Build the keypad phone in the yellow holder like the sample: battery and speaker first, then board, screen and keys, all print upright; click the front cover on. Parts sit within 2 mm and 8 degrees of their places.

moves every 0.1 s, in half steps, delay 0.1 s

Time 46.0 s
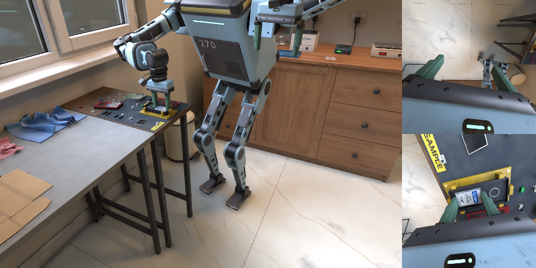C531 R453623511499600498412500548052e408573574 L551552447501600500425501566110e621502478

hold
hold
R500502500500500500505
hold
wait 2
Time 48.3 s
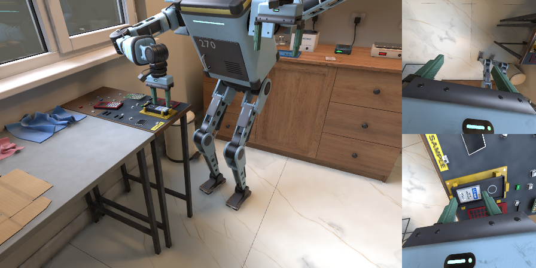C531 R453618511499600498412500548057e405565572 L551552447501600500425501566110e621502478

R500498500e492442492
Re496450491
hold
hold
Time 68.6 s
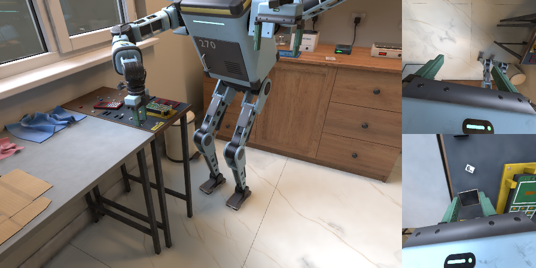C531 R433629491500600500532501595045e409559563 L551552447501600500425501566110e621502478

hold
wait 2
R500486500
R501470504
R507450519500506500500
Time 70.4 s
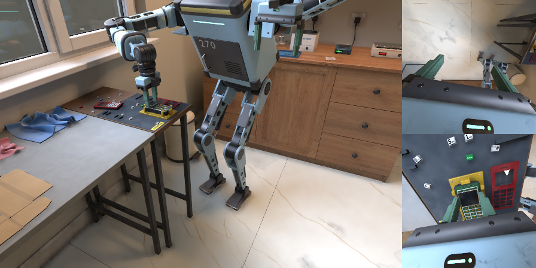C531 R441620517500600499548501588044e398554581 L551552447501600500425501566110e621502478

hold
R500500500
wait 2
R500504500
R500508500
R500508500
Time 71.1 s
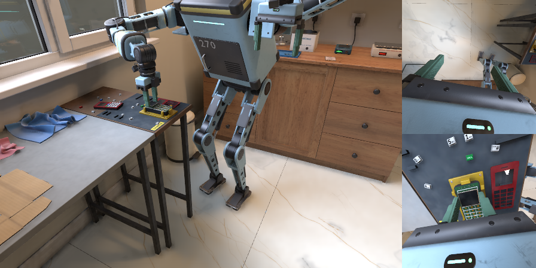C531 R441620517500600499548501588044e398554581 L551552447501600500425501566110e621502478

R502506500
R502506500
R500504500500500502500
hold
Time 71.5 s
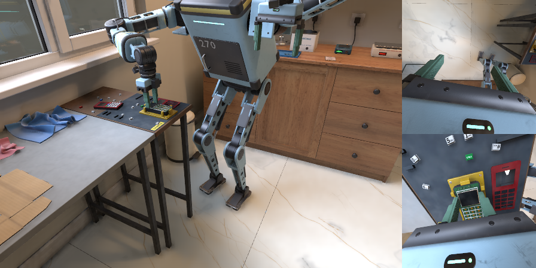C531 R441622517500600499548501588044e398555581 L551552447501600500425501566110e621502478

hold
R500502500500500500505
hold
hold
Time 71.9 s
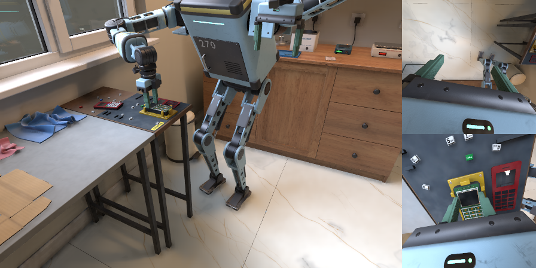C531 R441622517499600500548501588049e399555580 L551552447501600500425501566110e621502478

hold
hold
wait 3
R498488500
R493480506
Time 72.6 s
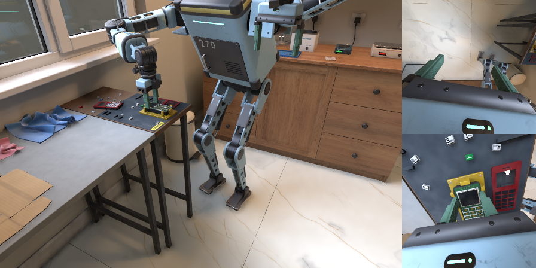C531 R441622517499600500548501588049e399555580 L551552447501600500425501566110e621502478

R476480520
R458486537500502498473
R443496551500504498500
R438506557500506500500
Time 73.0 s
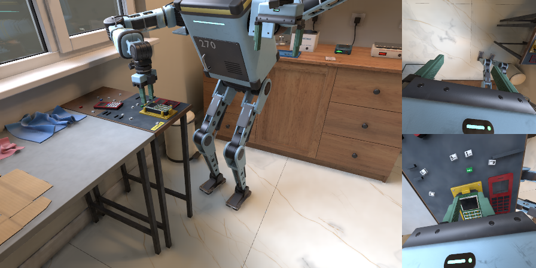C531 R435618522500600499549501587034e396553586 L551552447501600500425500566110e621502478

R455522542
R477532522500502500500
R492530508
R499522502502502500500
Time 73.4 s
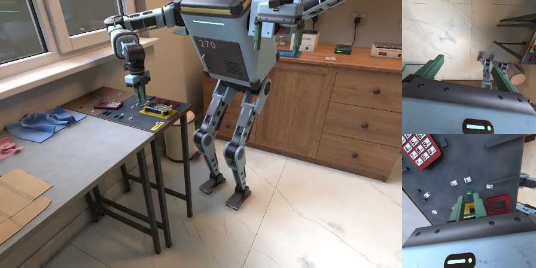C531 R426623530500600499551501586022e393554598 L551552447501600500425500566110e621502478

R500514500
R500508500500500500500
hold
hold
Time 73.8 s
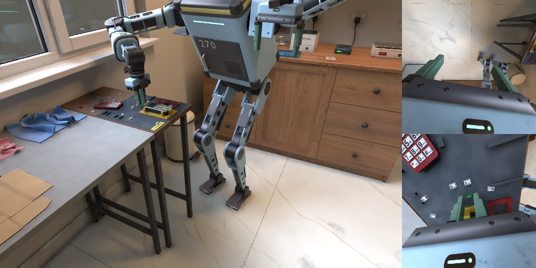C531 R426626530500600500551500586022e393556598 L551552447501600500425501566110e621502478

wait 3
R500508500
R500514500500498500500
R500514500
R500510500
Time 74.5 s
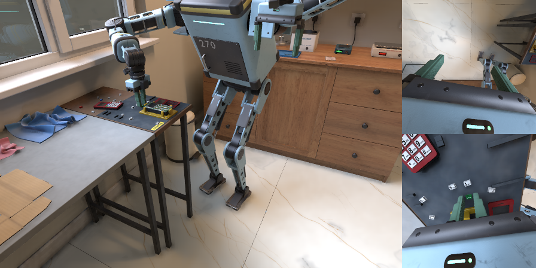C531 R426627530500600500551500586022e393556598 L551552447501600500425501566110e621502478

R500506500
hold
hold
R500500500500500500497
R500500500500500500496
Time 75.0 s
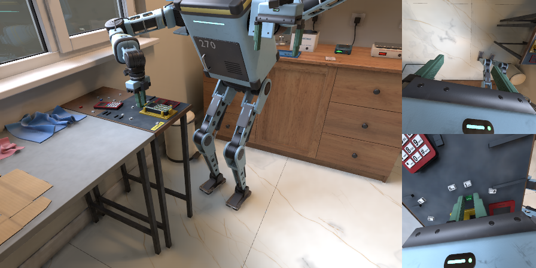C531 R426628530500600500550500586022e394557598 L551552447501600500425501566110e621502478

hold
R500500500500500500497
hold
R500500500500500500497
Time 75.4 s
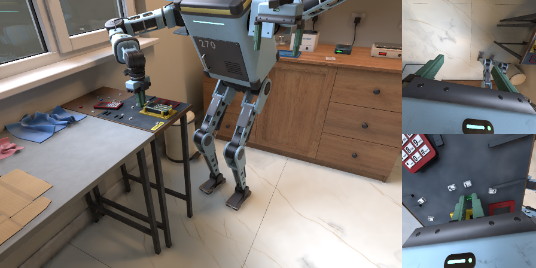C531 R426628530500600500550500586015e394557598 L551552447501600500425501566110e621502478

hold
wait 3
R500486500e498488500
R501470498e497478497
R511448487
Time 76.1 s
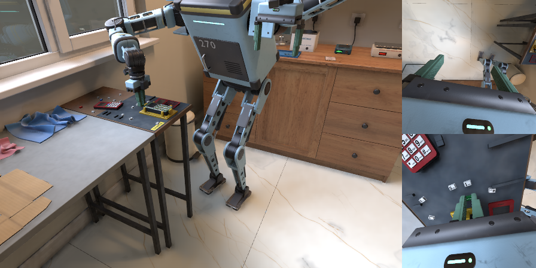C531 R426626530500600499550501586013e393556598 L551552447501600500425501566110e621502478

R528438472500498500500
R554454443500496500500
R573484422
R573500422500498500500
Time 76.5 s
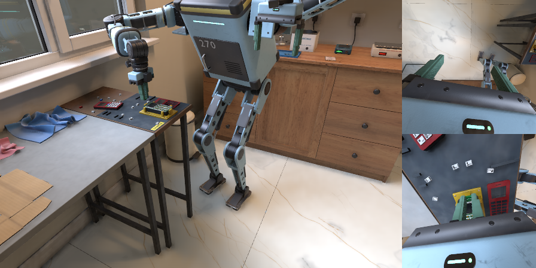C531 R435616522500600499549501587013e394552591 L551552447501600500425501566110e621502478

R559502438500498500500
R538504462
R522508480
R508510492
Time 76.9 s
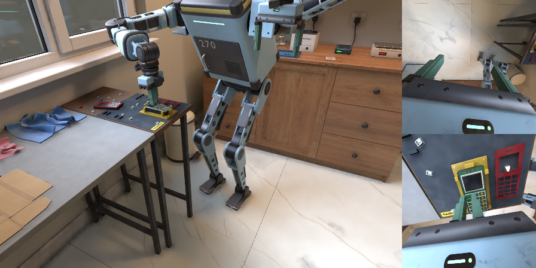C531 R446617510500600500548500588013e401554574 L551552447501600500425501566110e621502478

R501510496
hold
R500502500
hold
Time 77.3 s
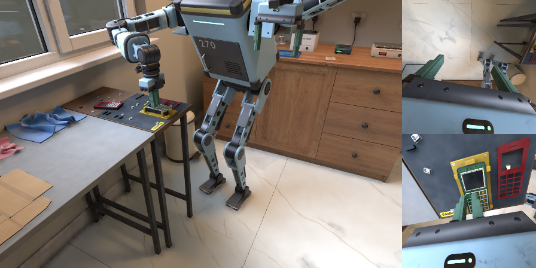C531 R446619509500600500548500588013e402555572 L551552447501600500425501566110e621502478

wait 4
R500504502500500498500
R500508502e499498502
R500510502500500498500
R500508500
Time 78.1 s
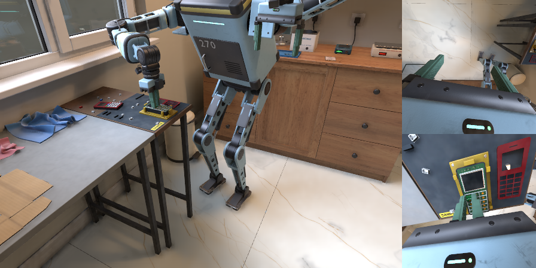C531 R446620510501600499548500588013e402555573 L551552447501600500425501566110e621502478

R500508500
hold
R500502500
hold
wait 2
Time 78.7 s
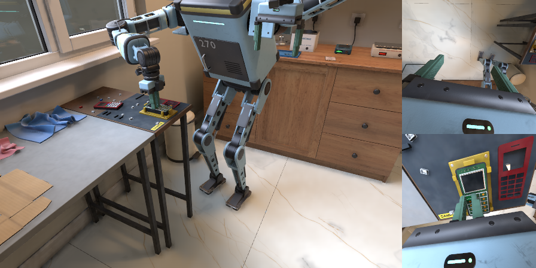C531 R446621510501600499548500588013e402555573 L551552447501600500425501566110e621502478

R500500500500500500504
hold
hold
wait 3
R500488502
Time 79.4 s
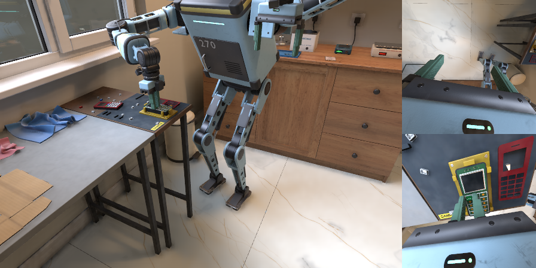C531 R446621510501600499548500588017e402555573 L551552447501600500425501566110e621502478

R493480506
R475480523
R455488544500498500504
R435494564500496500500
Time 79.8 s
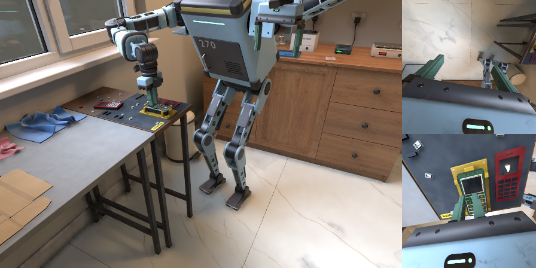C531 R443618513501600499548500588017e400554576 L551552447501600500425500566110e621502478

R426498574500496502500
R422506577500496502500
R429516571500496502500e479492590
R448526554502496500500
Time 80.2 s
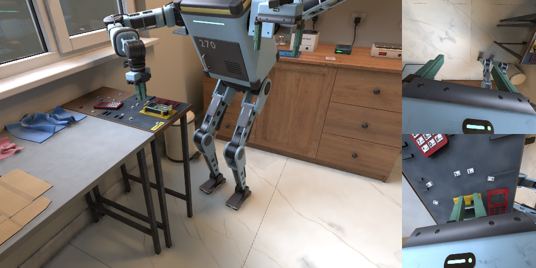C531 R427618528500600499545501589021e393552595 L551552447501600500425500566110e621502478

R467532533
R483530516
R493522506500500502500
R498512500
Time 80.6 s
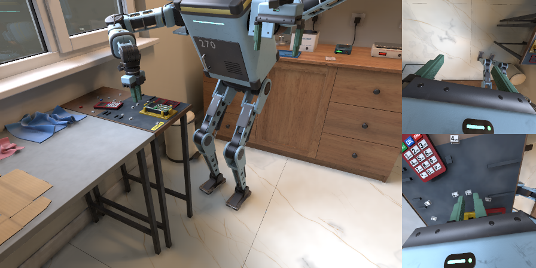C531 R421624535500600499544500590021e392553605 L551552447501600500425500566110e621502478

R500508500
hold
hold
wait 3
R500508500
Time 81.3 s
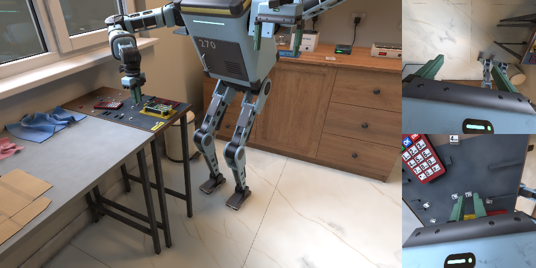C531 R421626535500600500544501590021e392554605 L551552447501600500425501566110e621502478

R500514500500498500500
R500514500
R500510500
hold
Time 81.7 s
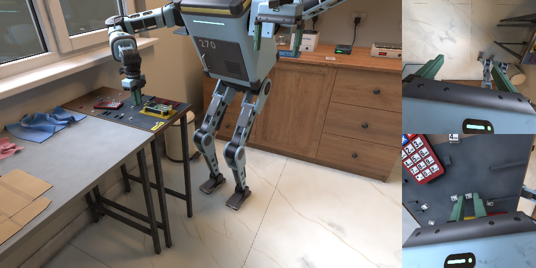C531 R421628535500600499543501590021e392555604 L551552447501600500425501566110e621502478

hold
R500500500500500500497
R500500500500500500496
hold
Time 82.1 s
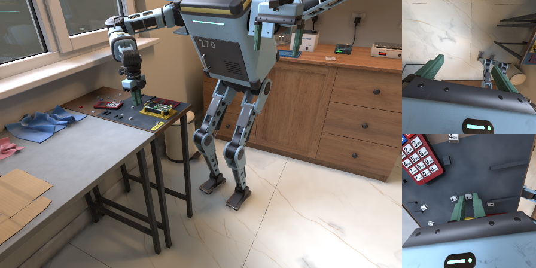C531 R421628535500600500543501590017e392555604 L551552447501600500425501566110e621502478

R500500500500500500497
hold
R500500500500500500497
hold
hold
R500500500500500500496
R500500500500500500509
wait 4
R502488500
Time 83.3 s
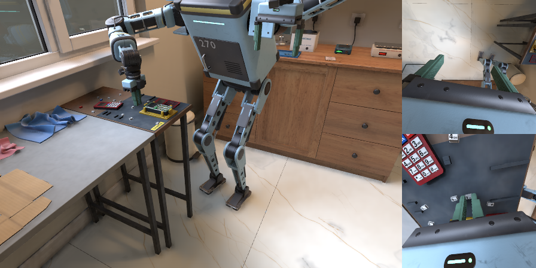C531 R421628535500600499543501590013e392555604 L551552447501600500425501566110e621502478

R503472497
R517450484500502500500
R533440467
R558454444500504500500e511482427
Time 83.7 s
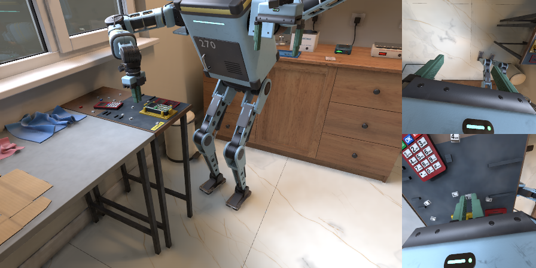C531 R422623533500600499544501590013e392553603 L551552447501600500425501566110e621502478

R579476427e522494400
R587492419500504500500e534504388
R585498419500504500500
R572502433500504500500
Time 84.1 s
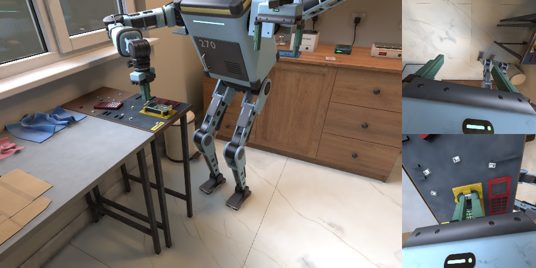C531 R437616519500600500546500589013e396551584 L551552447501600500425501566110e621502478

R556508451
R532514471
R513516486
R503514497
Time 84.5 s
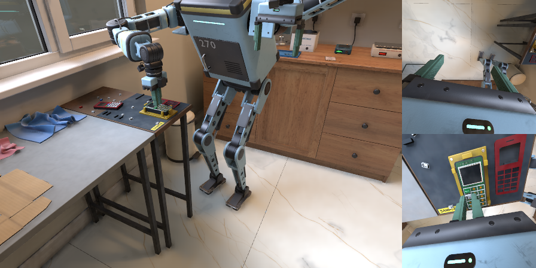C531 R449618508500600500548500588013e404554570 L551552447501600500425501566110e621502478

R500510500
hold
hold
hold
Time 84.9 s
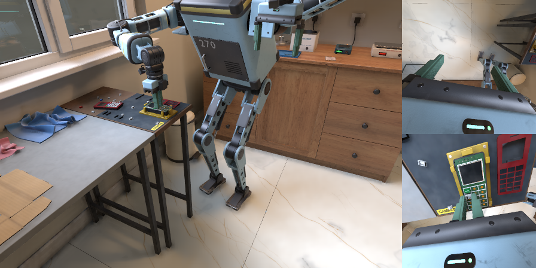C531 R450620508500600500547500588013e404555569 L551552447501600500425501566110e621502478

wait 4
R500504500
R500506500500500498500
R500506500
R500506500
hold
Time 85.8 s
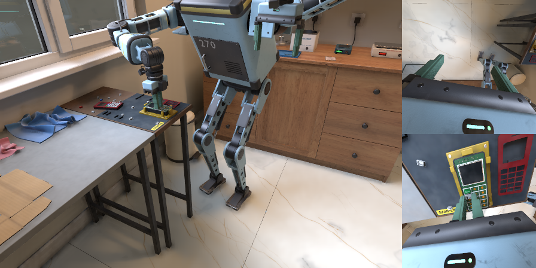C531 R450621508501600500547500588013e404556570 L551552447501600500425501566110e621502478

R500502500
hold
hold
R500500500500500500510
R500500500500500500504
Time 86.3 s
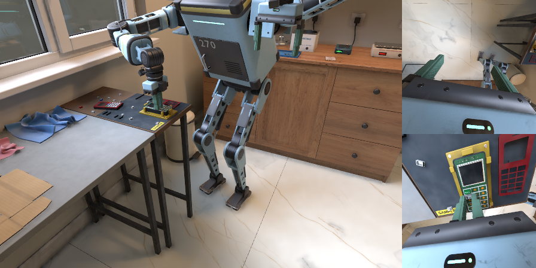C531 R450621508501600500547500588013e404556570 L551552447501600500425501566110e621502478

hold
hold
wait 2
R498488500
R495476505500502500500
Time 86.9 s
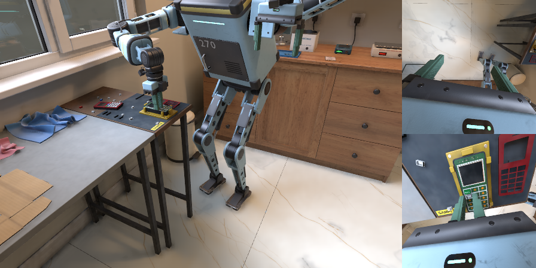C531 R450621508501600500547500588017e404556570 L551552447501600500425501566110e621502478

R474474519
R450480537500504500504
R425490554500508500500
R411496565500510500500e461486590
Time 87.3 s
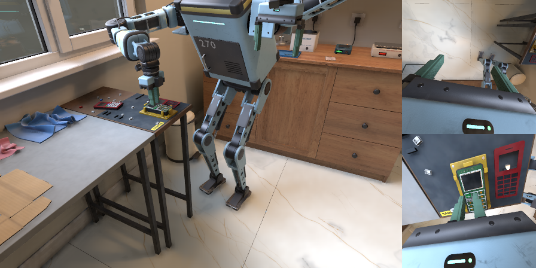C531 R444616512500600500549500587021e401553576 L551552447501600500425500566110e621502478

R406500569500510500500e465486597
R406500569500512500500e473488597
R406504569500512500500e481492597
R408508568500512500500e488492592
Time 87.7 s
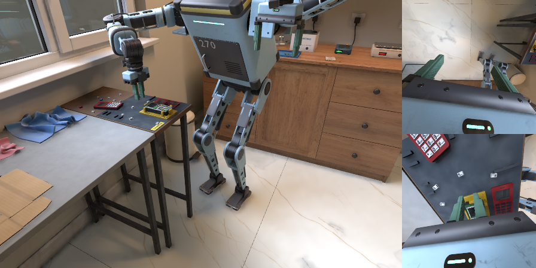C531 R425616526500600499556501583021e393551596 L551552447501600500425500566110e621502478

R410518568502510501500
R415524564502510501500
R430524550500508500500
R449522535
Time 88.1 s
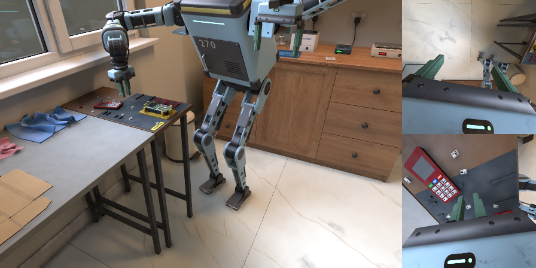C531 R405619540500600500562500578021e391550615 L551552447501600500425500566110e621502478

R470518522500502500500
R486514510
R495510503
R499508502
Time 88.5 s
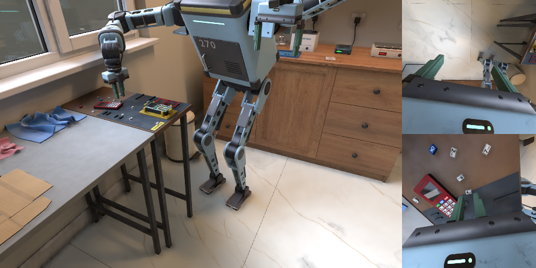C531 R398623545501600499564500577021e392551621 L551552447501600500425501566110e621502478

R500506500
hold
hold
hold
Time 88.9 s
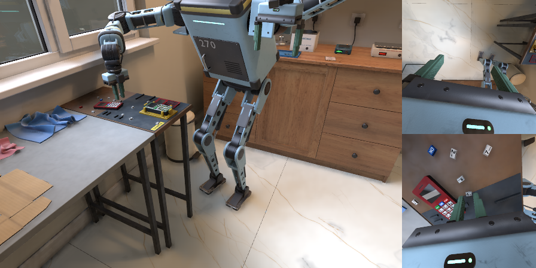C531 R398625546500600499564500577021e392552621 L551552447501600500425501566110e621502478

hold
R500500500500500498500
R500502500497500497500
R500504500496500491500
R500506500492500485500
R498506500489502482500
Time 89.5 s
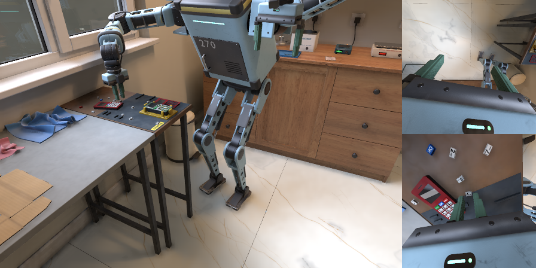C531 R398625545504600498564500577021e392552622 L551552447501600500425501566110e621502478

R499506502489502480500
R500506500489502480500
R500506500489500482500
R498506500492500485500
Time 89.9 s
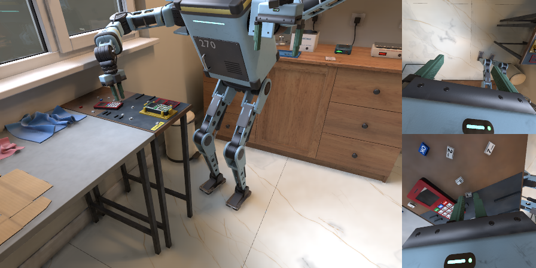C531 R398626545518598490565497576021e393553626 L551552447501600500425501566110e621502478

R500504500496500491500
R502506500497500495500
R504510499
R502508500
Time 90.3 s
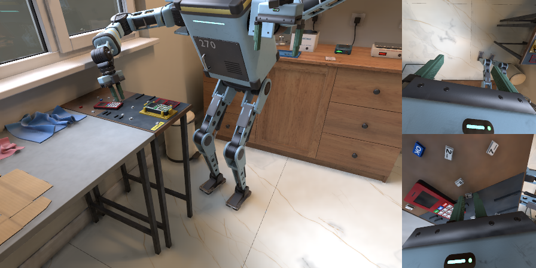C531 R398627545525596486564495577021e393554627 L551552447501600500425501566110e621502478

hold
hold
R500500500500500500497
R500500500500500500496
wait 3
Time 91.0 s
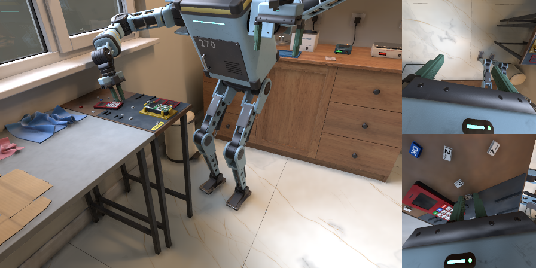C531 R398628545525596485564495577021e393555627 L551552447501600500425501566110e621502478

R500500500500500500497
hold
R500500500500500500497
hold
